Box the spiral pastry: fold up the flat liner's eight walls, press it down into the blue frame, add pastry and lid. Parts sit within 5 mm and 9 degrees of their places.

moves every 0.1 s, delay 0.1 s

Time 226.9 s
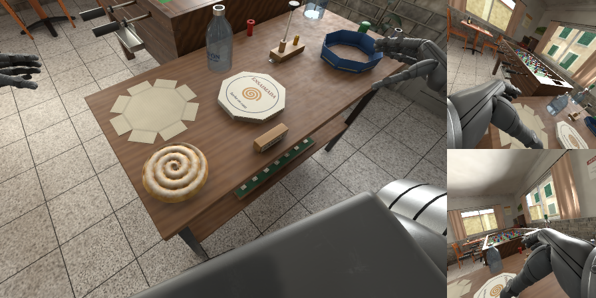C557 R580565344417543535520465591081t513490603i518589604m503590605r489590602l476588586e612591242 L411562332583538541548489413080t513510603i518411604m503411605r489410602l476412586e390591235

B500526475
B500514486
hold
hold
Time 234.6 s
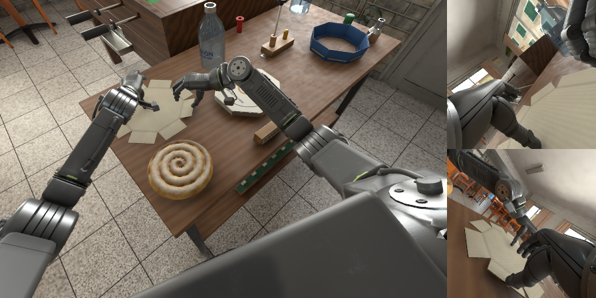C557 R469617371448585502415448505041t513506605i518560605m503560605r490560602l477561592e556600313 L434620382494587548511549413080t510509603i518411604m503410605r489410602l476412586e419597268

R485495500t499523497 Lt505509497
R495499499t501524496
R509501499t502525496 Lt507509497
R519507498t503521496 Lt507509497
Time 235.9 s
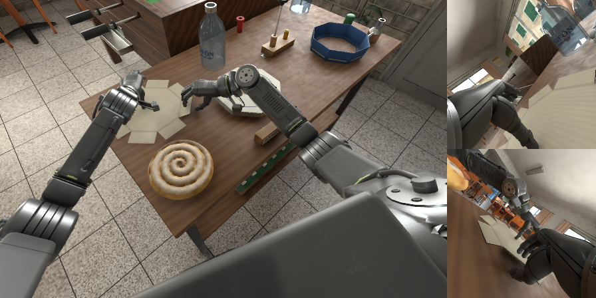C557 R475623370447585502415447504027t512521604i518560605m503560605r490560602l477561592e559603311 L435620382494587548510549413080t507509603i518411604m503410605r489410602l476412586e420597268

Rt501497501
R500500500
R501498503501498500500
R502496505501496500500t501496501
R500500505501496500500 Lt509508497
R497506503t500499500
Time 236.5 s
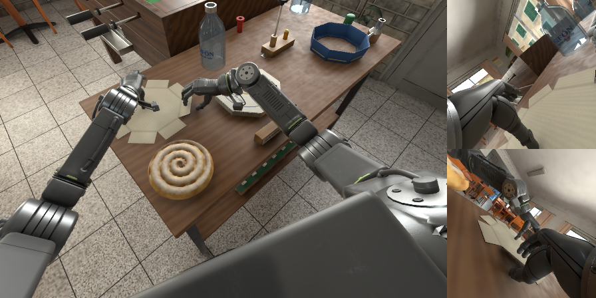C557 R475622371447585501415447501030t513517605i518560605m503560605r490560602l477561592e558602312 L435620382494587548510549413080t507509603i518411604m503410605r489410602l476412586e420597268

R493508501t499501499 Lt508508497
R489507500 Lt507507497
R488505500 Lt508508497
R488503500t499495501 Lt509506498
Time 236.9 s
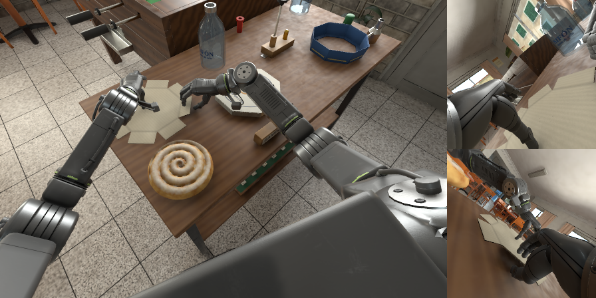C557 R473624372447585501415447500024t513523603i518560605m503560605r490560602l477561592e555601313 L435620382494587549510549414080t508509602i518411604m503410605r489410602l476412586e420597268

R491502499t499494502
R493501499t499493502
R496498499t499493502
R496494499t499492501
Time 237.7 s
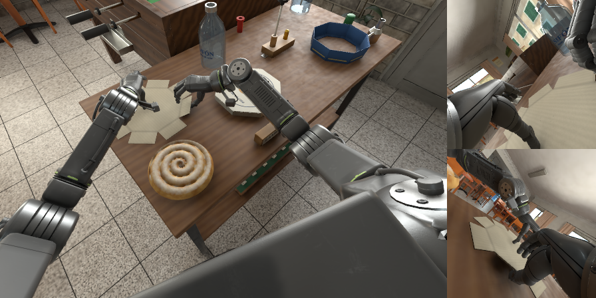C557 R469619372447585501415447500033t512515605i518560605m503560605r490560602l477561592e554600314 L435620382494587549511549413080t509509602i518411604m503410605r489410602l476412586e420597268

R487487499t501505500e494493506
R486490499
R488493500t500504499
R493496500t500504499
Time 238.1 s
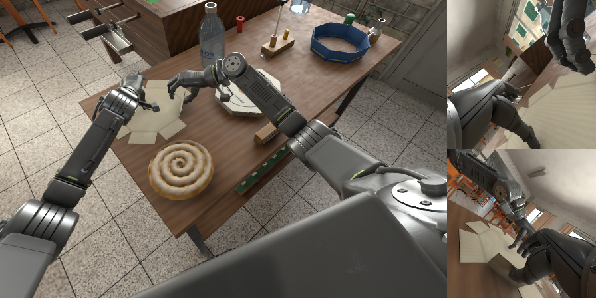C557 R465616371447585501415447500030t512518605i518560605m503560605r490560602l477561592e552598315 L435620382494587549511549413080t509509602i518411604m503410605r489410602l476412586e420597268

R507497500 Lt507505499
R520498499
R528507499t500503500
R527516499t500502500
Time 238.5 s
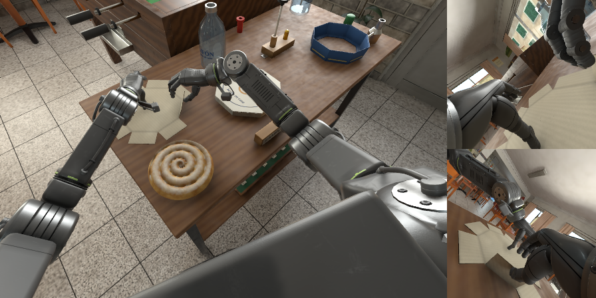C557 R468615372447585501415447500027t513520604i518560605m503560605r490560602l477561592e554598315 L435620382494587549511549413080t510509602i518411604m503410605r489410602l476412586e420597268

R518523500t500499500
R508524499
R502517500
R500509499
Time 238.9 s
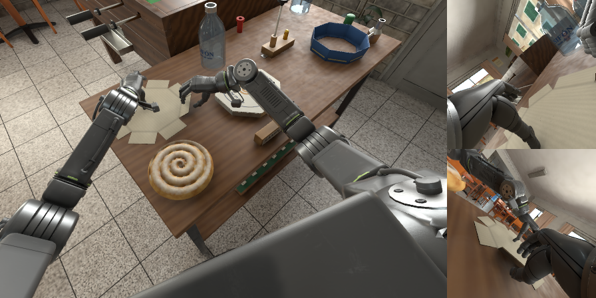C557 R474622372447585501415447500027t512520604i518560605m503560605r490560602l477561592e557601313 L435620382494587549510549413080t510509602i518411604m503410605r489410602l476412586e420597268

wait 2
R499501500t500498501
hold
Rt500497501
R498501500t500501500i500497500m500498500r500497500l500498500
R494500500t500504500i500495500m500496500r500495500l500496500
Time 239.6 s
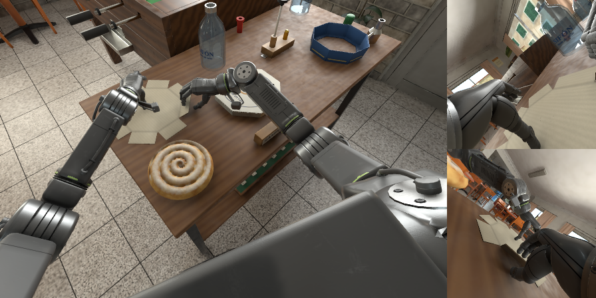C557 R474623372447585501415447500026t513521604i518560605m503560605r490560602l477561592e557601313 L435620382494587549510549413080t510509602i518411604m503410605r489410602l476412586e420597268

R490499500m500496500r500495500l500495500
R485496500500500501500t500504500i500495500m500496500r500495500l500495500 Lt508505499
R484495499t500504500i500495500m500496500r500495500l500494500
R487496499t500504500i500495500m500496500r500494500l500494500
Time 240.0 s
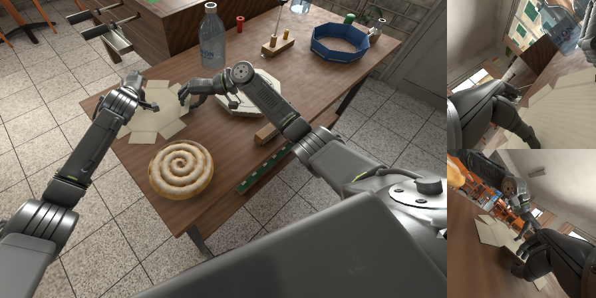C557 R470623372447585501415447500016t513525604i518553605m503555605r490554602l477555592e554601313 L435620382494587549510549413080t510510602i518411604m503410605r489410602l476412586e420597268

Rt500504500i500495500m500496500r500494500l500494500
R497499500499500500500t500499500i500495500m500496500r500494500l500494500
R499500500i500495500m500495500r500494500l500494500 L501505499
Ri500494500m500495500r500495500l500495500 L500500498
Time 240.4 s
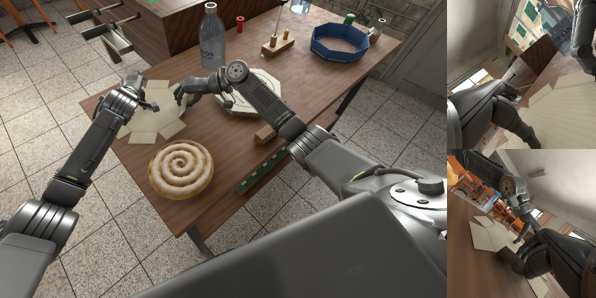C557 R468622372447585501415447500009t513528605i518548606m503550605r490547603l477549592e553601314 L435620382494587548510549413080t510510602i518411604m503410605r489410602l476412586e420597268

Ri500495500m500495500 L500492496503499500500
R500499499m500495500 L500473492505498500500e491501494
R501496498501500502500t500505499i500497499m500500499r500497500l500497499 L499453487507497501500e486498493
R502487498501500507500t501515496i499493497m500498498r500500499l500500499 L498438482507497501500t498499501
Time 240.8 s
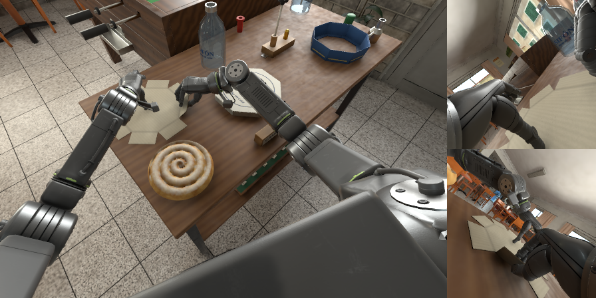C557 R468622371447585500415447501005t513525605i518542606m503544605r490542603l477544592e553600313 L435618381493586550511550414080t516513601i518411604m503410605r489410602l476412586e419597266

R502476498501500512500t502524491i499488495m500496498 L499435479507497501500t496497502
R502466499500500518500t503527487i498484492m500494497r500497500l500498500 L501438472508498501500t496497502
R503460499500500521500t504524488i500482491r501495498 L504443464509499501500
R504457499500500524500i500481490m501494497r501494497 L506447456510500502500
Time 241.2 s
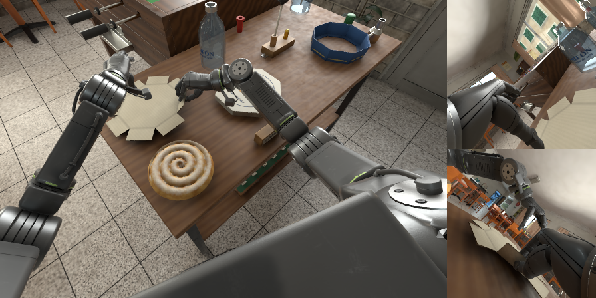C557 R468613371435576500424435501000t513533603i516542605m503542604r489542603l476542592e553602311 L435594373490581558513559420080t513511603i518411604m503410605r489410602l476412586e412596262

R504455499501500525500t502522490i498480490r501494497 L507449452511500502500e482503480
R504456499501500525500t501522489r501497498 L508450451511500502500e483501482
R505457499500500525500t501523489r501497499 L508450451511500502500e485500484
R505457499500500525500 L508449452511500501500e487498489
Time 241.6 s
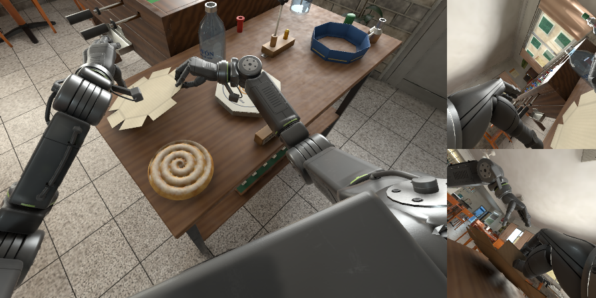C557 R469600371418558500442418500000t514533603i518541605m504541603r489539601l476540591e552604309 L437579360488574566512567427080t513511603i518411604m503410605r489410602l476412586e408597257

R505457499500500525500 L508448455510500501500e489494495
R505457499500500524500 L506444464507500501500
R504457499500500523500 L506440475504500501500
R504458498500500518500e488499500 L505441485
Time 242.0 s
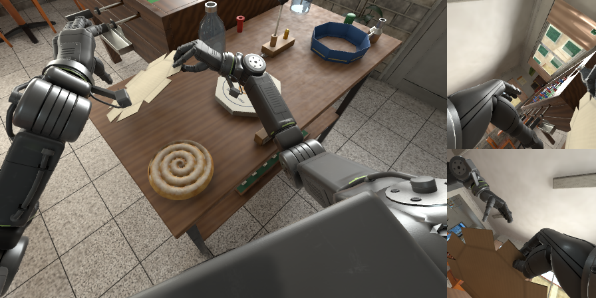C557 R470582371404529500471404500000t514532603i518541605m504541603r490540602l476540591e546607307 L439558344487565575511576436080t513511603i518411604m503410605r489410602l476412586e403593257

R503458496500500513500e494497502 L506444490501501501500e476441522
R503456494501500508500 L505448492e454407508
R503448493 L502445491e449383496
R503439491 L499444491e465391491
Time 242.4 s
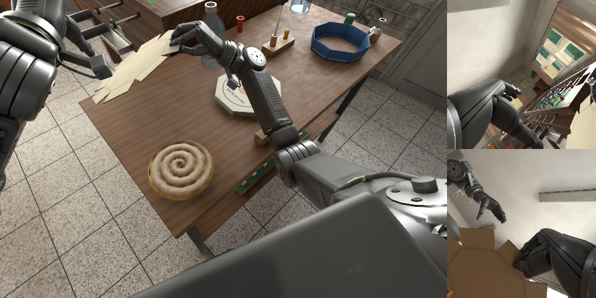C557 R471568370401515500485401500000t514532603i518541605m504541603r490540602l476540591e545605308 L442540341487564576509577437080t513511603i518411604m503410605r489410602l476412586e392567262

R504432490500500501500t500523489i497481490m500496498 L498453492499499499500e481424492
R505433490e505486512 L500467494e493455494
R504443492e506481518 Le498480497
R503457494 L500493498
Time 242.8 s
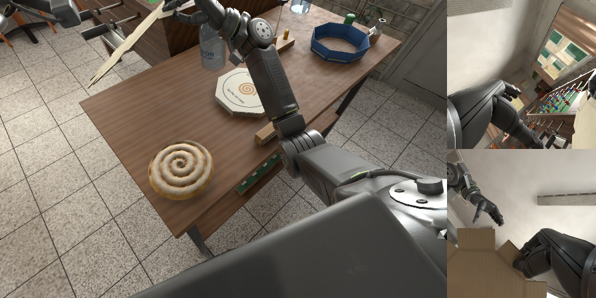C557 R472549368401514500486401500000t514532603i518541605m504541603r490540602l476540591e547601313 L441526339487564575511577437080t513511603i518411604m503410605r489410602l476412586e388549260

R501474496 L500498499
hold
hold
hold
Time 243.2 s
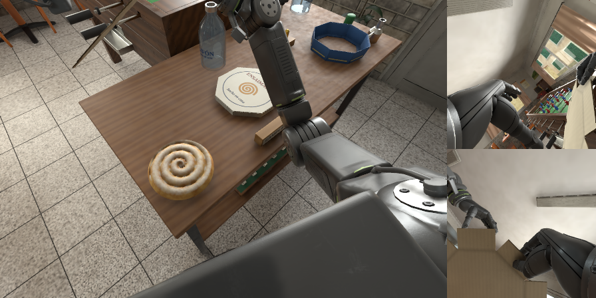C557 R473537367401514500486401500000t514533603i518541605m504541603r490540602l476540591e549597316 L441524339487564575511576436080t513511603i518411604m503410605r489410602l476412586e388546260

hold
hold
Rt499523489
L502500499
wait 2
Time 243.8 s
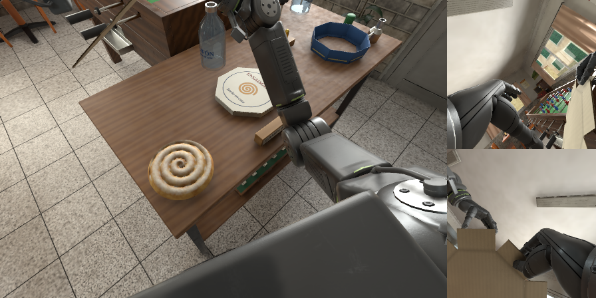C557 R473537367401513500487401500000t514532603i518541605m504541603r490540602l476540591e549597316 L442524339487564575511576436080t513511603i518411604m503410605r489410602l476412586e388546260

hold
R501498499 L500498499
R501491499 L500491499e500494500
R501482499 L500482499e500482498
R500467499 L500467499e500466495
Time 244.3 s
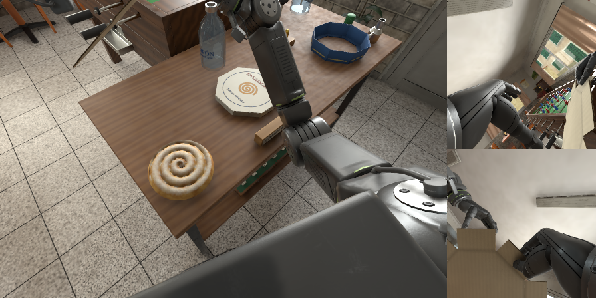C557 R473537367401513500487401500000t514532603i518541605m504541603r490540602l476540591e549597317 L442524339487564575511576436080t513511603i518411604m503410605r489410602l476412586e388546260

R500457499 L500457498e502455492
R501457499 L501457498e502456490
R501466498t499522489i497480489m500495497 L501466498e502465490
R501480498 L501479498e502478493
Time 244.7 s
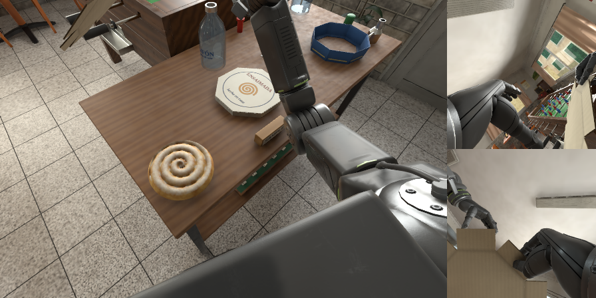C557 R473525367401514500486401500000t514532603i518541605m504541603r490540602l476540591e549590321 L442512339487565575511576436080t513511603i518411604m503410605r489410602l476412586e389533258

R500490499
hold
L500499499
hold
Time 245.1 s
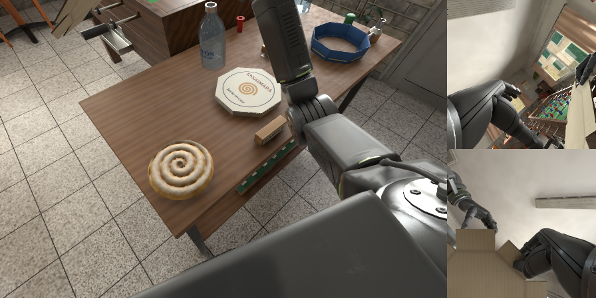C557 R473520367401514500486401500000t513532603i518541605m503541603r490540602l476540591e549587323 L442507339487565575511576436080t513511603i518411604m503410605r489410602l476412586e389527256

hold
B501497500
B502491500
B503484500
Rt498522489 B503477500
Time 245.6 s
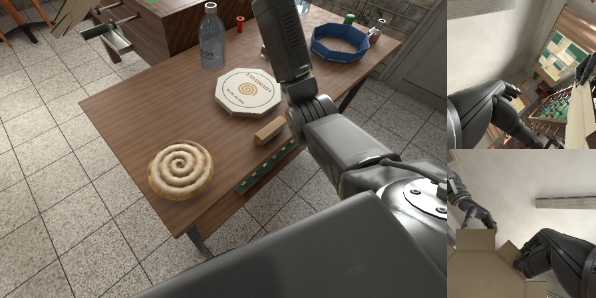C557 R473520367401514500486401500000t513532603i518541605m503541603r490540602l476540591e550587324 L442507339487564575511577437080t513511603i518411604m503410605r489410602l476412586e391527257

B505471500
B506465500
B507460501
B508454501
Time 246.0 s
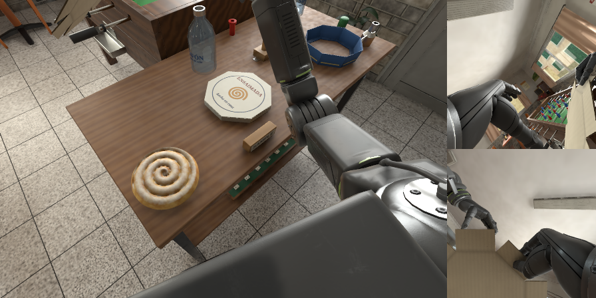C557 R473520367401514500486401500000t513532603i518541605m503541603r490540602l476540591e551587325 L442507339487564575511577437080t513511603i518411604m503410605r489410602l476412586e392527257

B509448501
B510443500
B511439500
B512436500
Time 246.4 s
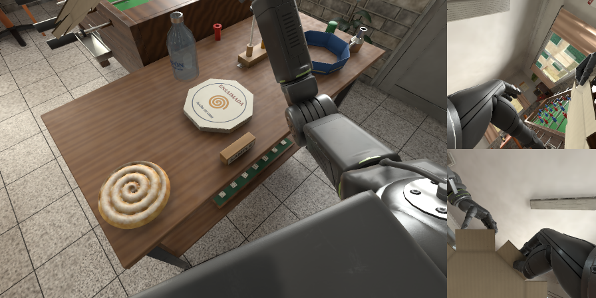C557 R473520367401514500486401500000t513532603i518541605m503541603r490540602l476540591e549587323 L442507339487564575511576436080t513511603i518411604m503410605r489410602l476412586e390527256

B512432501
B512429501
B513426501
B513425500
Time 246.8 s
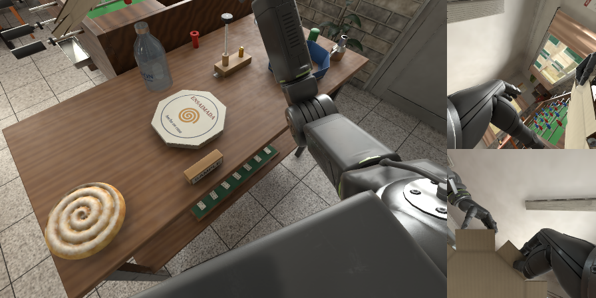C557 R473520367401514500486401500000t513532603i518541605m503541603r490540602l476540591e549587323 L442507339487564575511576436080t513511603i518411604m503410605r489410602l476412586e390527256

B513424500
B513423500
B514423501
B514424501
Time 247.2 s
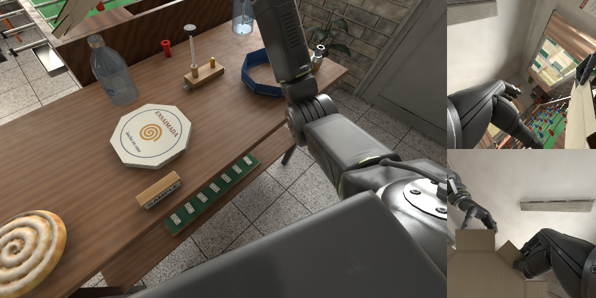C557 R473520367401513500487401500000t513532603i518541605m503541603r490540602l476540591e552587325 L442507339487564575511576436080t513511603i518411604m503410605r489410602l476412586e393527258

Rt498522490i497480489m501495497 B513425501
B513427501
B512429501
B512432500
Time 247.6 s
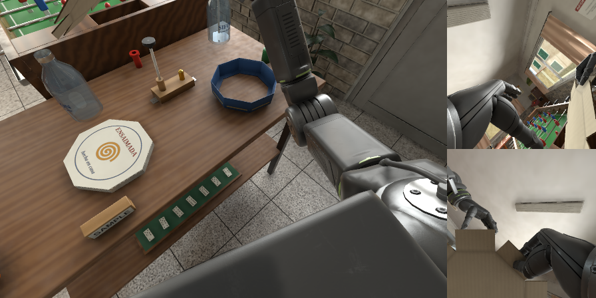C557 R473520367401513500487401500000t513532603i518541605m503541603r490540602l476540591e552587325 L442507339487564575511576436080t513511603i518411604m503410605r489410602l476412586e392527258

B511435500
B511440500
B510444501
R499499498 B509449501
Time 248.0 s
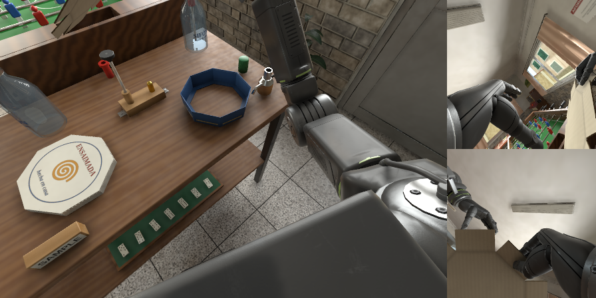C557 R473520367401513500487401500000t513532603i518541605m503541603r490540602l476540591e548587323 L442507339487564575511576436080t513511603i518411604m503410605r489410602l476412586e389527256

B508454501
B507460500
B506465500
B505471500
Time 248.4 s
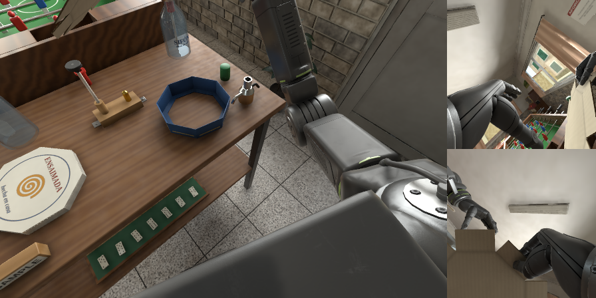C557 R473520367401513500487401500000t513532603i518541605m503541603r490540602l476540591e548587323 L442507339487564575511576436080t513511603i518411604m503410605r489410602l476412586e389527256

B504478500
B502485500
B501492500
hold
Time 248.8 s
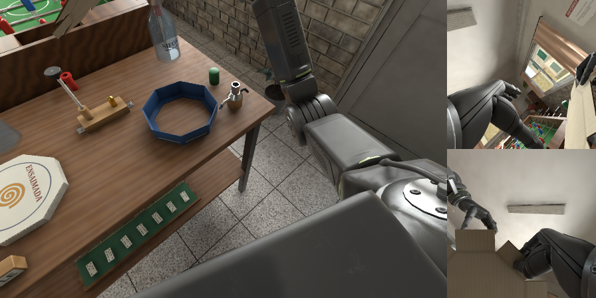C558 R473520367401513500487401500000t513532603i518541605m503541603r490540602l476540591e548587323 L442507339487565575511576436080t513511603i518411604m503410605r489410602l476412586e389527255

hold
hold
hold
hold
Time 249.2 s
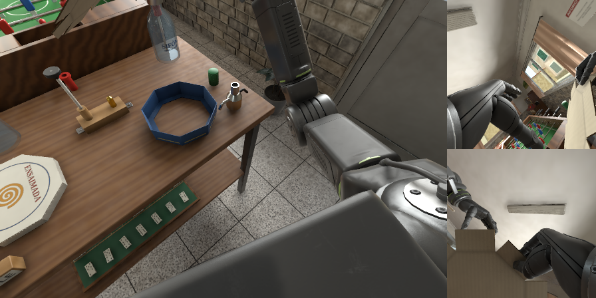C557 R473520367401513500487401500000t513532603i518541605m503541603r490540602l476540591e549587323 L442507339487564575511576436080t513511603i518411604m503410605r489410602l476412586e390527256

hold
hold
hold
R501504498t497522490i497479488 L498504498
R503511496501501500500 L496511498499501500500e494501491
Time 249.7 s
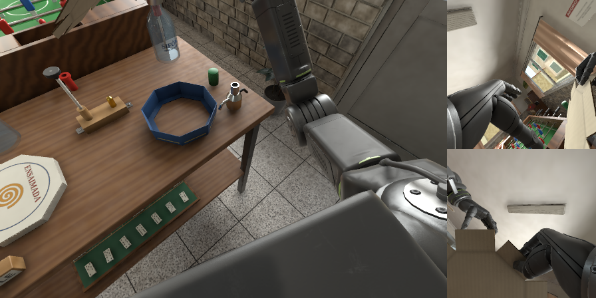C557 R473520367401513500487401500000t513532603i518541605m503541603r490540602l476540591e549587323 L442507339487564575511576436080t513511603i518411604m503410605r489410602l476412586e389527256

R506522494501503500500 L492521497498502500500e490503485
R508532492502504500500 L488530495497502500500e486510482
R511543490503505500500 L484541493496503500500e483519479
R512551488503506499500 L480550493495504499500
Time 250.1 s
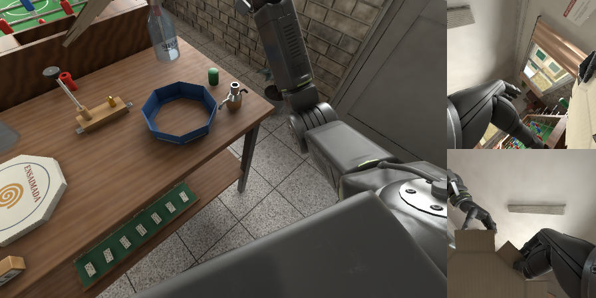C557 R474526366401513503487401500000t513532603i518541605m503541603r490540602l476540591e551592320 L439513339488566574510575435080t513511603i518411604m503410605r489410602l476412586e386528252

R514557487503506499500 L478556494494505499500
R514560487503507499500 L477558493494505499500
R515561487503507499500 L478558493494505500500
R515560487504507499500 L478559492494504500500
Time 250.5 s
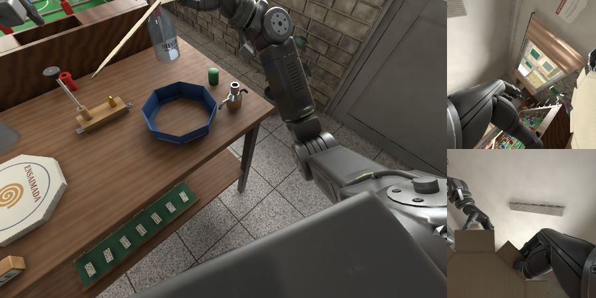C557 R479547362402514512486401497000t513532603i518541605m503541603r490540602l476540591e556608305 L432533336493571570506571430080t513511603i518411604m503410605r489410602l476412586e379541241

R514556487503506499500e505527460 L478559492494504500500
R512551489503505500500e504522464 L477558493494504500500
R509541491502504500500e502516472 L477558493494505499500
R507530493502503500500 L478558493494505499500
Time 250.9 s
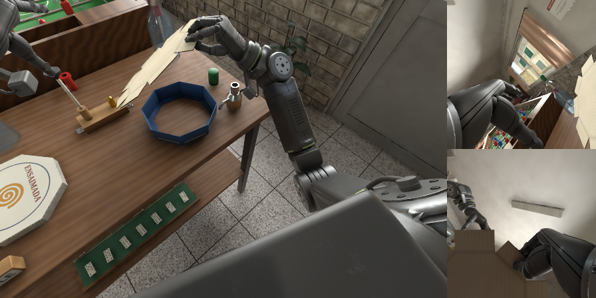C557 R484564359403514519485401495000t513532603i518541605m503541603r490540602l476540591e557615295 L425551334496575566503567425080t513511603i518411604m503410605r489410602l476412586e376548233

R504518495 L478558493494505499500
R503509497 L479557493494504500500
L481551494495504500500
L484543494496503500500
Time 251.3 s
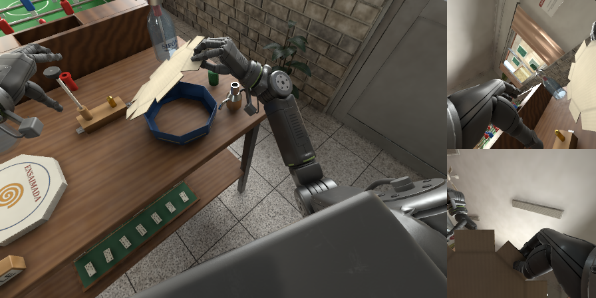C557 R485572357404514522485401494000t513532603i518541605m503541603r490540602l476540591e557618289 L417571332500579561499561421080t513511603i518411604m503410605r489410602l476412586e375554224

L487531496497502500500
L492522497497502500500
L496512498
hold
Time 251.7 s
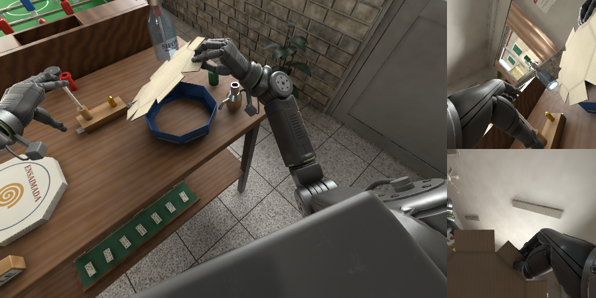C557 R485572357403514522484401494000t513532603i518541605m503541603r490540602l476540591e557618289 L412584331502581558497558419080t513511603i518411604m503410605r489410602l476412586e375558220

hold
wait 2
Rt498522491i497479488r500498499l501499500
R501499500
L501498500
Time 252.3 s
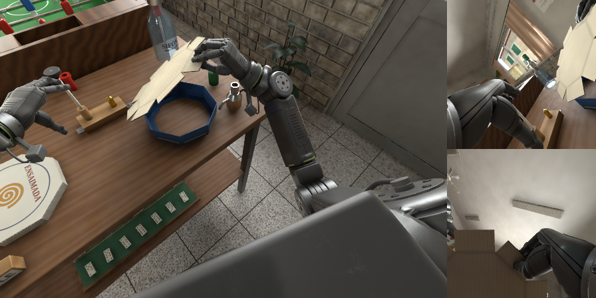C557 R485572357403514522484401494000t513532604i518540605m503541603r490540602l476540592e557618289 L412585330503582557496557418080t513511603i518411604m503410605r489410602l476412586e375558219

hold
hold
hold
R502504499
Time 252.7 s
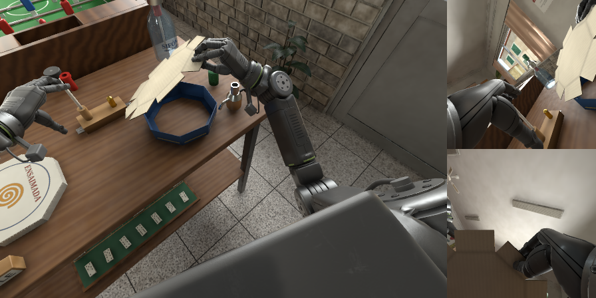C557 R485572357403514522484401494000t513532604i518540605m503541603r489540602l477540592e557618289 L412585331503582557496557418080t513511603i518411604m503410605r489410602l476412586e375558220

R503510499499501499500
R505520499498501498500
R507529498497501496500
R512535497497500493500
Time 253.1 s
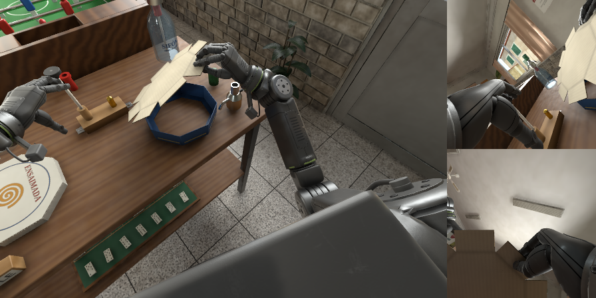C557 R486577357404516523483402495000t513532604i518540605m503541603r489540602l477540592e558619288 L412585331503582557496557418080t513511603i518411604m503410605r489410602l476412586e375558220

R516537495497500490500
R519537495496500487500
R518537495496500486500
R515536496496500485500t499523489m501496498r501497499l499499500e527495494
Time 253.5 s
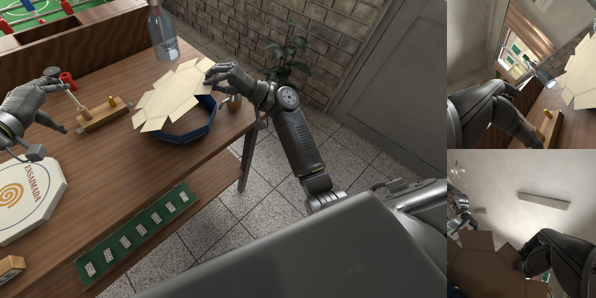C557 R492591356407530522469405500000t512531604i518540605m503541603r489540602l477540592e565619282 L412585331503582557496557418080t513511603i518411604m503410605r489410602l476412586e375558220

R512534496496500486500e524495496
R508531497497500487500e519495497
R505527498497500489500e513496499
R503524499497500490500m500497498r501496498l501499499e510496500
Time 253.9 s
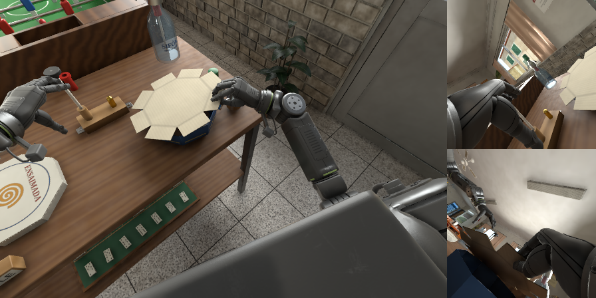C557 R495602355412543521457410503000t513531604i518540605m504541603r489540603l476540592e571618281 L412585331503582557496557418080t513511603i518411604m503410605r489410602l476412586e375558220

R502522499497500492500e508497501
R502517499498500493500
R501512499499500495500
R501506499
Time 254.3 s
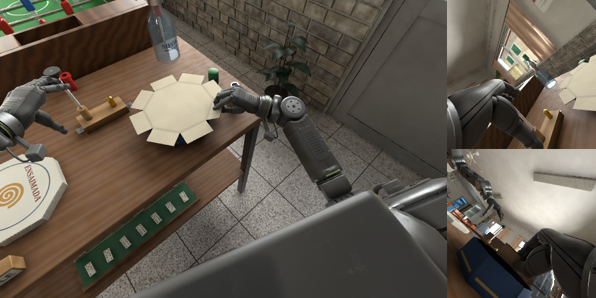C557 R496610355417552519448415506000t513531604i518540605m504541603r490540602l477539591e574617281 L412585331503582557496557418080t513511603i518411604m503410605r489410602l476412586e375558220

hold
hold
hold
Rt499517493i498484492m500498499r500498499
Rt500506498i499494498m500499500r500499500
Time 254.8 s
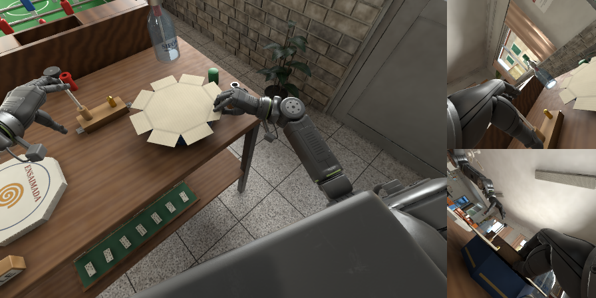C557 R496610355418553519447415506000t513531604i518540605m504541603r489540602l477539591e575617281 L412585331503582557496557418080t513511603i518411604m503410605r489410602l476412586e375558220

Rt500499500i500501500m500501500r500501500l500501500
Rt500499500m500501500r500501500l500502500
Rt500499500i501505502m500502500r500502500l500503500
Rt500499499m500503500r500503500l500503500
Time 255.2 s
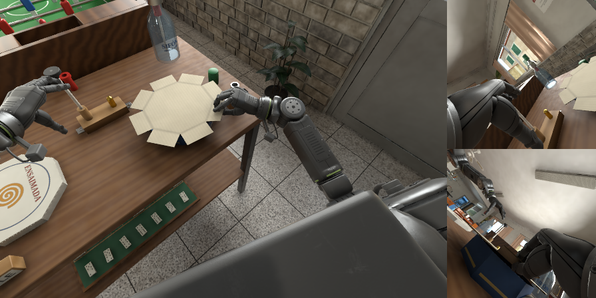C557 R496610355418553519447415506001t513528605i518541605m504542603r489541603l477541591e575617281 L412585331503582557496557418080t513511603i518411604m503410605r489410602l476412586e375558220

Rt499496500i500509500m500507501r500507500l499507500
Rt499490500i500512499m500513501r500515500l499517501
Rt500489500i500516499m500513501r500517500l499516501
Rt500492500m499511501
